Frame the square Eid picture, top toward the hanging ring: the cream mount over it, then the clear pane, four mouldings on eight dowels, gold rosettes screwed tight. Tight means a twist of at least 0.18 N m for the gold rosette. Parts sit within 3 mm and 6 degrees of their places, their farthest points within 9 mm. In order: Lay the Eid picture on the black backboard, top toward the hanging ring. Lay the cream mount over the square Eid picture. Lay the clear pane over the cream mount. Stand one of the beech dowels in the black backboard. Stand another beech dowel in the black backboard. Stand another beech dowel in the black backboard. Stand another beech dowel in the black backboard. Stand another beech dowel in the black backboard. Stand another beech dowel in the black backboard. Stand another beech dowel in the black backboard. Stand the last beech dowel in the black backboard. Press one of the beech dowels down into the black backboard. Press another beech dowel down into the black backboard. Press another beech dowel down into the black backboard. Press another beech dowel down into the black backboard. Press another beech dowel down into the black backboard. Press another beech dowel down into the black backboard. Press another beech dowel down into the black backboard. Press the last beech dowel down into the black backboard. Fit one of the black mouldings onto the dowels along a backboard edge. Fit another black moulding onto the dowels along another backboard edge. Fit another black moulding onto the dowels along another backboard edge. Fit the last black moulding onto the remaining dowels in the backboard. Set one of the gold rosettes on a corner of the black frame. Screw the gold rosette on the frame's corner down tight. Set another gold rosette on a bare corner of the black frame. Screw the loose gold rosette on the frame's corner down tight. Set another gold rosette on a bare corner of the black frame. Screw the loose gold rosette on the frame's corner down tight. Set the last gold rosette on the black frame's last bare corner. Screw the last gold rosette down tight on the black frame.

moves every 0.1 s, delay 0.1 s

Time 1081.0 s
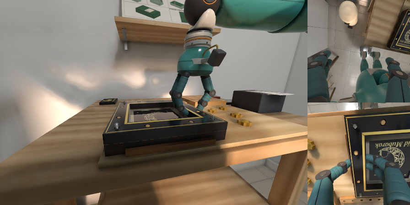C513 R524522317499600501402500479029t500475644i512521646m488522645e599465316 L429466270499600501593500537126t500575645i512426647m488426647e376429224

R501516499
hold
hold
R500508499t500520493i500485495m500485495
R501504499t500501500i500499500m500499500
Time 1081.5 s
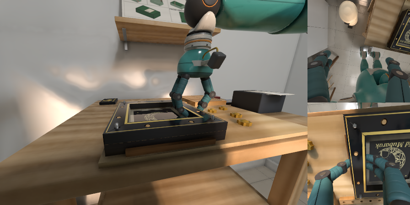C513 R524523317499600501402499479029t500475644i512521645m488521645e599466316 L429466270499600501593500537126t500575645i512426647m488426647e376429224

R501500499t500499500i500501500m500501500
R501497499t500498500i500502500m500502500
R500496500t500497500i500502500m500502500
R500495500m500502500
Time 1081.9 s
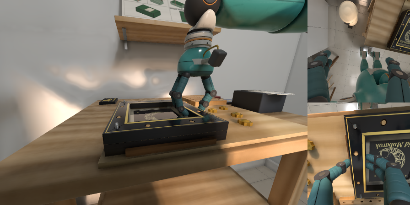C513 R524522317500600500402500479034t500473644i512524646m488524646e599465316 L429465270500600501593500537126t500575645i512426647m488426647e376429224

R500491500i500501500
R501486501t500500501i500503500m500503500
R507482502i500504500
R514480503t500499501m500503501
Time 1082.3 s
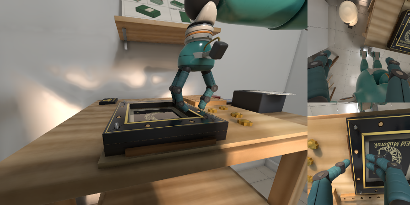C513 R524518317500600500402500479038t500471645i512525646m488526646e599464316 L429465270499600501593500537126t500575645i512426647m488426647e376429224

R517486503
R516493503i500501501
R509498502m500501500
hold
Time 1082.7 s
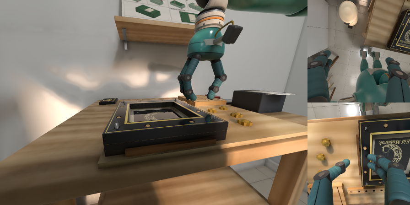C513 R531512318500600500402500479042t500470646i512529646m488529647e605459310 L429465270499600501593500537126t500575645i512426647m488426647e376429224

R500500500
hold
Rt500499500i500501500
Rt500493502i500507502m500506502
Rt500480504i500521503m500521504
Rt500467503i500533502m500535502
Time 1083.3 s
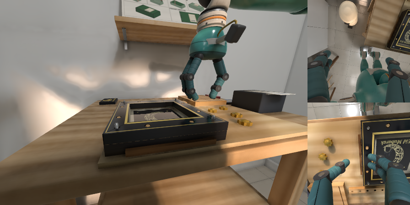C513 R532512318500600500402500479045t500468646i512531647m488531647e606458310 L429465270499600501593500537126t500575645i512426647m488426647e376429224

Rt500464498i500533498m500536498
Ri500526496m500526496
Rt500486496
hold
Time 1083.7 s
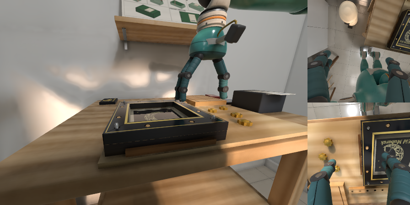C513 R532512318500600500402500479120t500431647i512567648m488569648e606459310 L429465270499600501593500537126t500575645i512426647m488426647e376429224

Rt500497499
B499500500
B492501500
B480504500
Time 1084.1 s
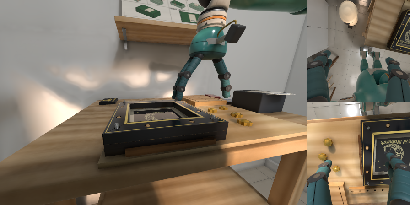C513 R532512318500600500402500479126t500425645i512573647m488574647e606459310 L429465270499600501593500537126t500575645i512426647m488426647e376429224

B471505500
B473505500
hold
hold
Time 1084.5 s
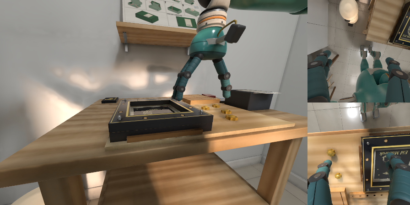C513 R532512318500600500402500479126t500425645i512573647m488574647e606459311 L429465270499600501593500537126t500575645i512426647m488426647e376429225

hold
hold
hold
hold
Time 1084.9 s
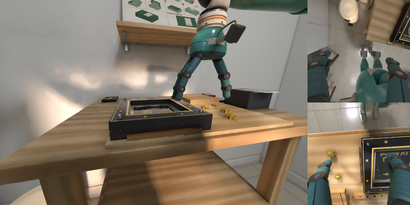C513 R532512318500600500402500479126t500425645i512573647m488574647e606458309 L429466271500600500593500537126t500575645i512426647m488426647e376429224

hold
hold
hold
hold
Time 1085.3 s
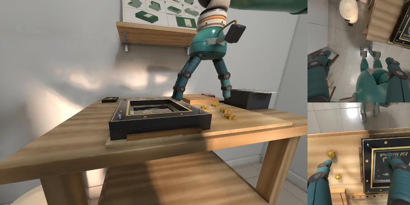C513 R532512318500600500402500479126t500425645i512573647m488574647e606458310 L429465270499600501593500537126t500575645i512426647m488426647e376429224

R502500504500495500500t500509500i500491500m500492500
R505501509500490500500t500513500i500488500m500488500
R507502512500487500500t500512500i500488500m500489500
R509502514500484500500t500509500i500489500m500490500
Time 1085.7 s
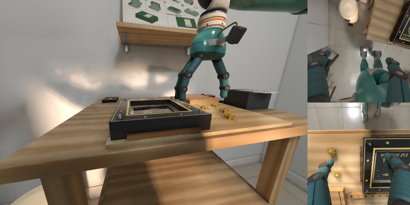C513 R533512320500600500404500472117t500432646i512566647m488567647e606458309 L429465270499600501593500537126t500575645i512426647m488426647e376429224

R509502516500483500500t500507500i500489500m500490500
R509502516500483500500t500506500i500489500m500490500
R509502515500483500500t500506500i500489500m500490500
R509501515501482500500t500506500i500489496m500490499
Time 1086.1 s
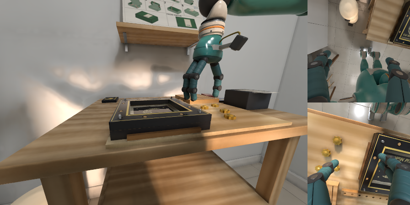C513 R536513327500600499414500449093t500443646i512552647m488554647e608458307 L429465270500600501593500537126t500575645i512426647m488426647e376429224

R508501516501482500500t500507500i500488492m500489496
R508502516500483500500t500508500i500487486m500489491
R509502515500483500500t500509497i500489487m500487484
R509502515500482500500t500509494i500490492m500489488
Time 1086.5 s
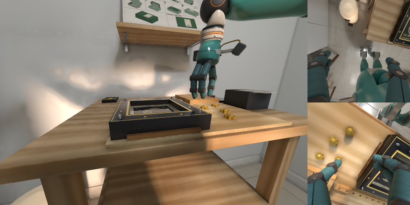C513 R540514334500600500430500428071t500451646i512536639m488540643e610459306 L429465270499600501593500537126t500575645i512426647m488426647e376429224

R509502515500482500500t500509491i500497497m500490493
R509502515500483500500t500510488i500496499m500497498
R509501516501483500500t500511489m500496499
R509501516501483500500t500509493
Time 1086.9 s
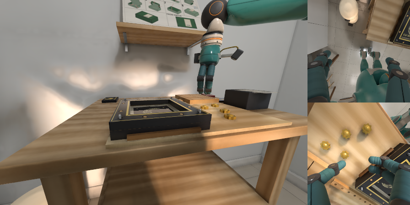C513 R544515340500600499451499413048t500463637i512528631m488528631e610459306 L429465270499600501593500537126t500575645i512426647m488426647e376429224

R509502515500483500500t500505499i500498499
R508502514500483499500t500504502i500492497m500492497
R507501513500485499500t500497500i500499500m500499500
R506501510500488500500t500503498
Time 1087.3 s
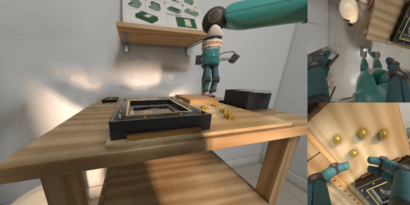C513 R548515347500600499476499403036t500472631i512525630m488525630e610460306 L429465270499600501593500537126t500575645i512426647m488426647e376429224

R503501505t500501498i500504501m500504501
R501500502501498500500i500502501
R500500500m500501500
hold
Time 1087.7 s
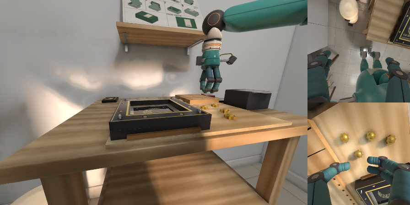C513 R550516350500600500487500401035t500473629i512525630m488526630e610461306 L429465270499600501593500537126t500575645i512426647m488426647e376429224

hold
hold
R500506500e499497500
R500513500
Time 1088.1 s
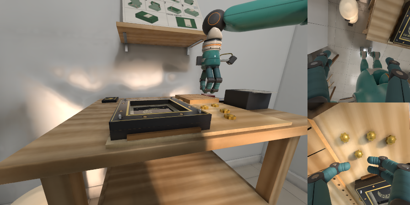C513 R550516350501600500487500401036t500473629i512526631m488526630e610460306 L429465270499600501593500537126t500575645i512426647m488426647e376429224

R499520500
R499524500
R500524500499500500500
R500522500
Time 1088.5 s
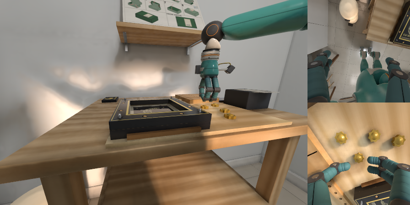C513 R550525350501600500487500401036t500473629i512526631m488526630e610461306 L429465270499600501593500537126t500575645i512426647m488426647e376429224

R500518500
R500513500
R500506500
R500502500
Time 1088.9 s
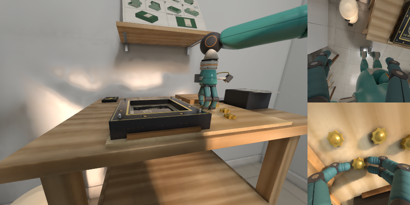C513 R550532350500600499487499401036t500473629i512526631m488526630e610464307 L429465270499600501593500537126t500575645i512426647m488426647e376429224

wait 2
Rt500505500i500495500m500495500
hold
Ri500495500m500495500
Rt500503500i500495500m500495500
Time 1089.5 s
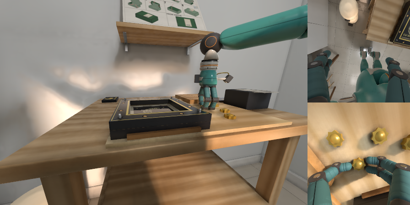C513 R550532350501600499487499401028t500477629i512522630m488522630e610464307 L429465270499600501593500537126t500575645i512426647m488426647e376429224

Ri500495500m500495500
Rt500502500i500495500m500495500
Rt500503500i500495500m500495500
Rt500498500i500501500m500495500
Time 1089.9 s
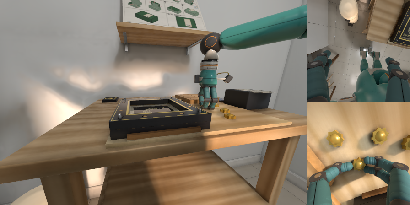C513 R550532350501600499487499401022t500478629i512518631m488517631e610464307 L429465270499600501593500537126t500575645i512426647m488426647e376429224

Rt500501499i500499499m500499499
Rt500504498i500497498m500498498
Rt500508497i500494498m500497498
Rt500505498i500496499m500498499
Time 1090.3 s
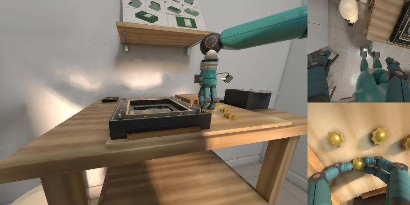C513 R550532350501600499487499401020t500479629i512517630m488515630e610464307 L429465270499600501593500537126t500575645i512426647m488426647e376429224

R500496500t500505499i500495499m500496499
R500489500t500505498
R500478500i500494498
R499468500
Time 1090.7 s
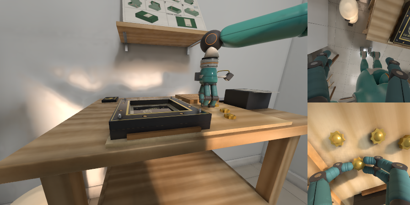C513 R550528350501600499487499401019t500480629i512517631m488515631e610464307 L429465270499600501593500537126t500575645i512426647m488426647e376429224

R490467501500492500500
R473474503500477500500
R458485506500465500500
R449494507500458500500e461515531
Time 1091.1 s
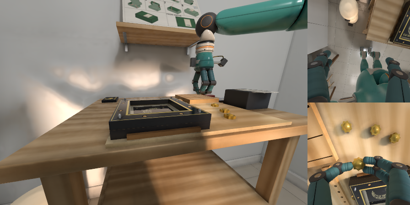C513 R542516351500600499510499400019t500480629i512517631m488515631e606463310 L429465270499600501593500537126t500575645i512426647m488426647e376429224

R449499506500458500500t500506498m500495498e459513528
R455500505500462500500t500507497i500493497e462509522
R465500504500469500500m500494497e470507515
R476500503500478501500t500508497
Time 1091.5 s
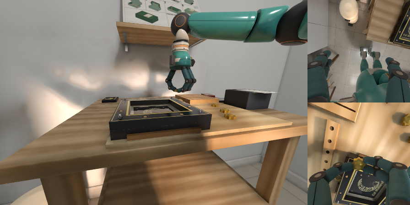C513 R521516353501600499564499423019t500480629i512517631m488515631e589469322 L429466270499600501593500537126t500575645i512426647m488426647e376429224

R486501502500488501500t500507497m500495497
Rt500505498i500494497m500496498
R499500500501499500500
hold
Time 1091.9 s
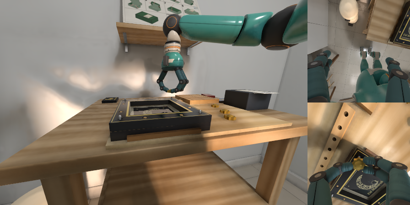C513 R516516354501600499575499434019t500480629i512517631m488515631e583471325 L429466270499600501593500537126t500575645i512426647m488426647e376429224

hold
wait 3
R501505500
R502509500
R502511500
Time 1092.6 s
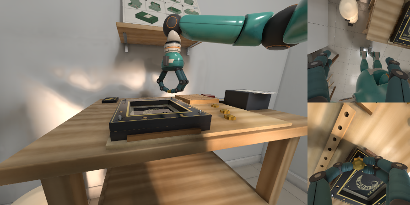C513 R516517354501600500575499434019t500480629i512517631m488515631e583471325 L429466270499600501593500537126t500575645i512426647m488426647e376429224

R502511500
R501510500
R500507500
R500504500
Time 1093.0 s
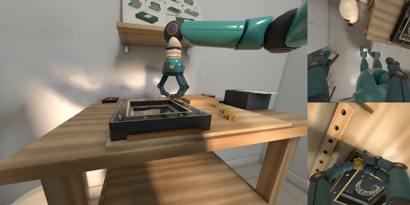C513 R517522354501600500575499434019t500480629i512517631m488515631e584473324 L429466270499600501593500537126t500575645i512426647m488426647e376429224

Rt500506498
Rt500507497m500495498
Rt500508497i500493497
R500502500500504500500t500509496i500492497m500494497
R500502500500524500500m500493497
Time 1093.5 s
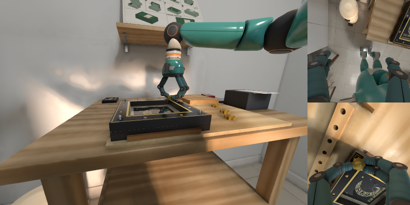C513 R517522354501600500575499434019t500479629i512517630m488515630e584473324 L429466270499600501593500537126t500575645i512426647m488426647e376429224

R500502501500546500500
R500502501499556500500
R500502501500558500500e501499500
R500502501500558500500
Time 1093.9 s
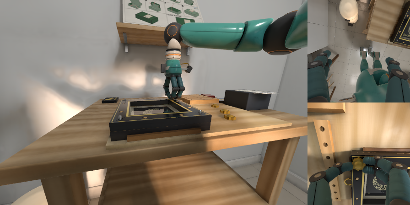C513 R517522354500600499519499402019t500480629i512517630m488515630e584474324 L429466270499600501593500537126t500575645i512426647m488426647e376429224

R500502501500558500500
R500502501500558499500
R501502501500558499500
R501502500500558500500e500499500
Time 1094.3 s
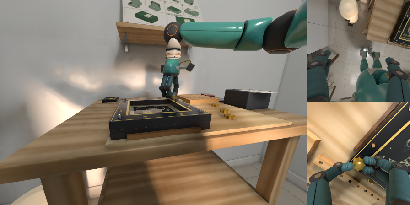C513 R516522354500600500438500422019t500480629i512517630m488515630e584473324 L429465270499600501593500537126t500575645i512426647m488426647e376429224

R501502500500558500500
R501502500500558500500
R501502500500558500500
R501501500500558499500
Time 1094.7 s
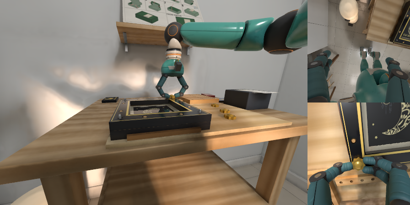C513 R517522355500600500400500496019t500480629i512517630m488515630e584473324 L429465270499600501593500537126t500575645i512426647m488426647e376429224

R501501500499559499500e500498500
R501502499500559500500
R501501499500558500500
R500501499499557499500
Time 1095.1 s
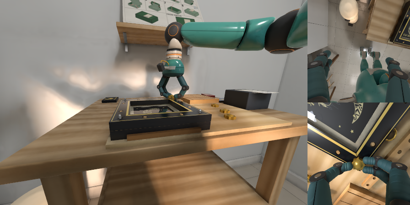C513 R517522355500600501433499574019t500480629i512517631m488515630e585473324 L429465270499600501593500537126t500575645i512426647m488426647e376429224

R500501499499557499500
R500501499500557500500
R500501499500558500500e500498500
R500501499500558500500
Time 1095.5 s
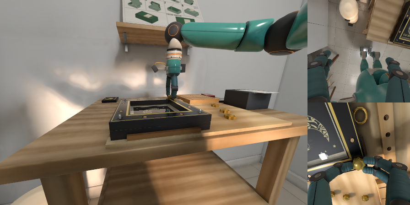C513 R517522354500600501512499599019t500480629i512517631m488515630e585474324 L429466270499600501593500537126t500575645i512426647m488426647e376429224

R499501499500557500500
R499501499499557500500
R499501500499557500500
R499501500500557500500e498499501
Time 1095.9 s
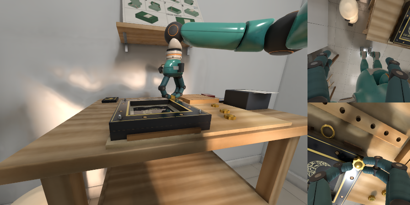C513 R517522354501600500583499555019t500480629i512517631m488515630e585474324 L429466270499600501593500537126t500575645i512426647m488426647e376429224

R499501500500554500500
R499501500500534500500
R500501500500512500500
hold
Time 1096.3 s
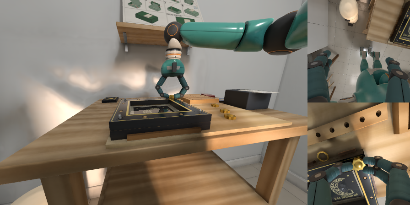C513 R517522354501600500600499496019t500480629i512517631m488515630e584474324 L429465270499600501593500537126t500575645i512426647m488426647e376429224

hold
R500501501499497500500t500507497i500494498m500495498
R500500501499491500500t500502499i500498499m500498499
R500500501500472501500t500499500i500501500m500501500
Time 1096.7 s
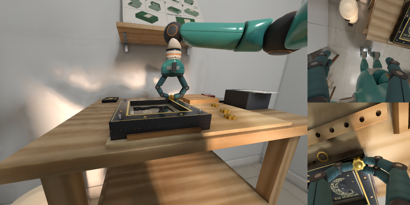C513 R517522354501600499600499499019t500480629i512517631m488515630e584474324 L429465270499600501593500537126t500575645i512426647m488426647e376429224

R500499501500453501500t500498500i500502500m500502500
R500499501500444500500t500496500i500503500m500504500
R500500501500442500500t500496500i500504500m500505500e500498500
R500500501500441501500
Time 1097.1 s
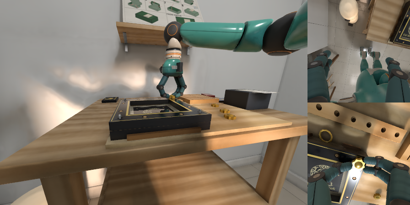C513 R517522354501600500578499563025t500477630i512519631m488518631e584474324 L429465270499600501593500537126t500575645i512426647m488426647e376429224

R500500501500441501500t500499500m500504500
R500500500500442500500t500501500
R500500500500442500500e500497500
R500500500500442500500
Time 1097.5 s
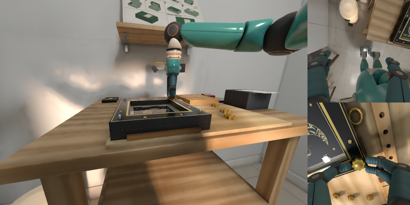C513 R517522354501600500501500600030t500475629i512522631m488522631e584474324 L429466270499600501593500537126t500575645i512426647m488426647e376429224

R500500501500442500500
R499500500500442500500
R499500500500442501500
R499500500500442501500e501497500
